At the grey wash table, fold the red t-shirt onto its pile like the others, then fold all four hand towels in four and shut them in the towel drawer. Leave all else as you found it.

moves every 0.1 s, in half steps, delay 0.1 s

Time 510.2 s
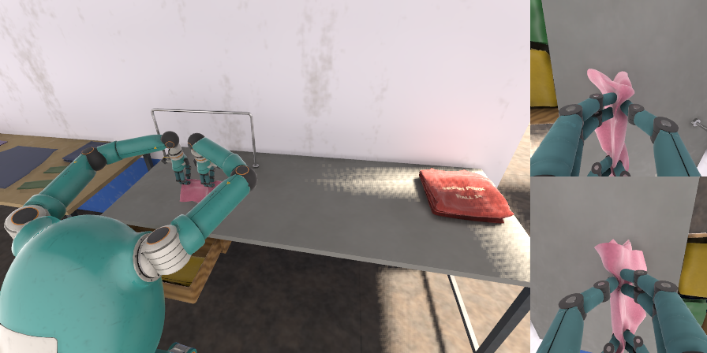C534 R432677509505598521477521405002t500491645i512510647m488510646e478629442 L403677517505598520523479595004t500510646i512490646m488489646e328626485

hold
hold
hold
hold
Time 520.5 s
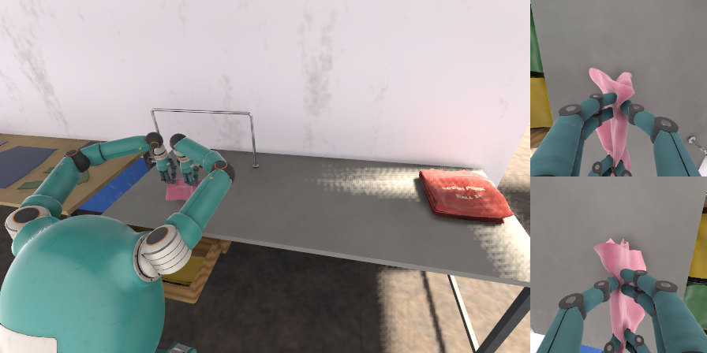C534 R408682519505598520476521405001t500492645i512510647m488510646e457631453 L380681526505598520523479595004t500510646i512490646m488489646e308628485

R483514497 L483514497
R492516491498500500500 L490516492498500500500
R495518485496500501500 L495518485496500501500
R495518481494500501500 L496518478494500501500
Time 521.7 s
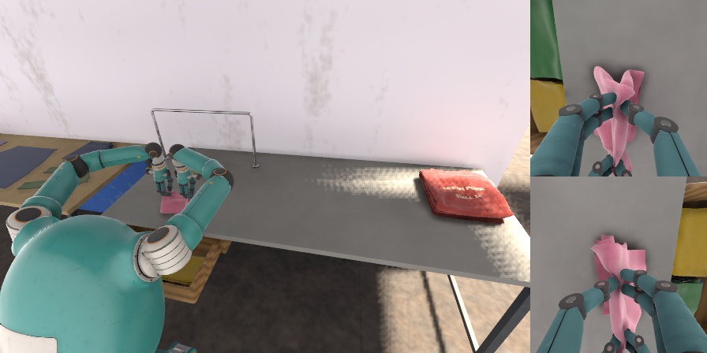C534 R404696510501600505476505403001t500492645i512510647m488510646e456639454 L376696517501600505524495597004t500510646i512490646m488489646e306635486

R500528500496500501500 L500526498496500501500
R500526500496500501500 L500526498496500501500
R500522498496500501500 L500524500496500501500
R500522498496500501500 L500522500496500501500
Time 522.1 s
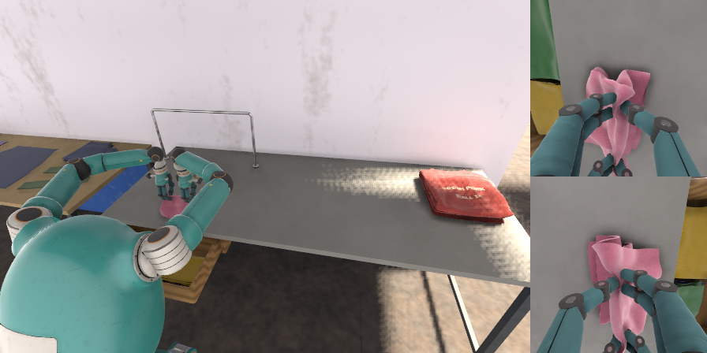C534 R404701510501600502476502403001t500492645i512510647m488510646e455642454 L376701517501600502524498597004t500510646i512490646m488489646e307638486

R500520500 L500518500
R500514500498500500500 L498516500498500502500
R500508500 L498510500
R502506500 L500504500
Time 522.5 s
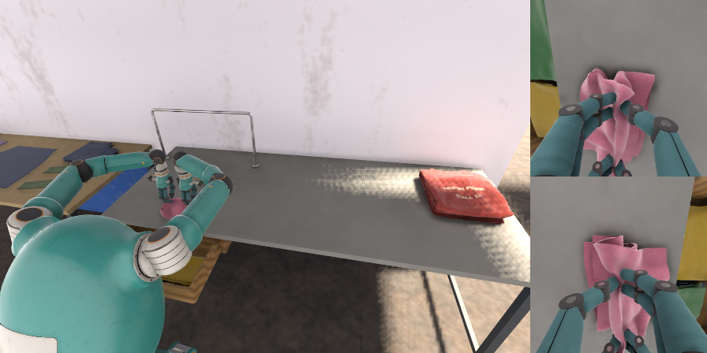C534 R404704509500600500476500403001t500492645i512510647m488510646e455644455 L376704517500600500524500597004t500510646i512490646m488489646e308640486

hold
hold
L500500500
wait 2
R500496500 L500496500
R500490500e500488500 L500490500
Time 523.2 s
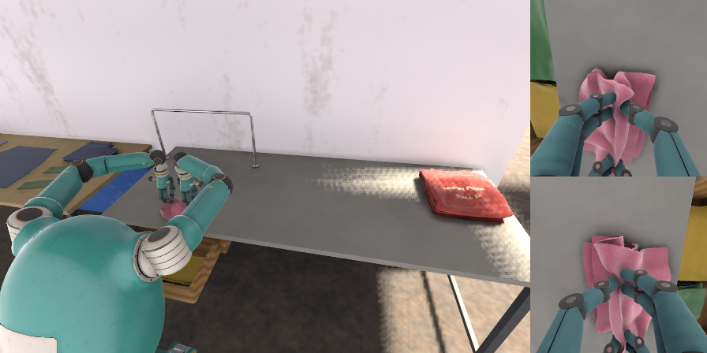C534 R405704509500600500476500403001t500492645i512510647m488510646e455644455 L376704517500600500524500597004t500510646i512490646m488489646e308640486

R500478502e500482500 L500480502
R500470502e500482500 L502470502
R502462500e502480500 L502462500
R504452499e504474499 L504454499
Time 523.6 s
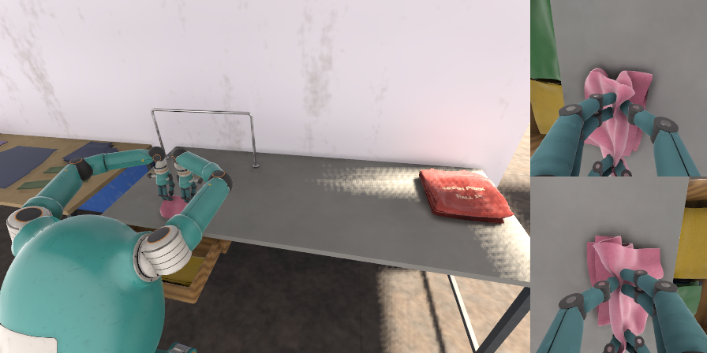C534 R405696510500600501476501403001t500492645i512510647m488510646e455640455 L377696517500600501524499597004t500510646i512490646m488489646e308637486

R506450499 L506448499
R508448497 L508448497
R513446492 L513446492
R518446487 L518446487
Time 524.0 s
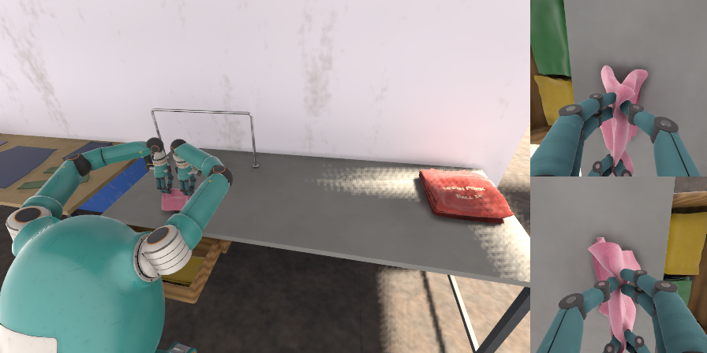C534 R407686509500600501476501403001t500492645i512510647m488510646e457634454 L378686516500600501524499597004t500510646i512490646m488489646e309631486

R523448480498500500500 L525448481e520466497
R526454475 L528454475
R528468473 L530466472
R527482469 L529482469
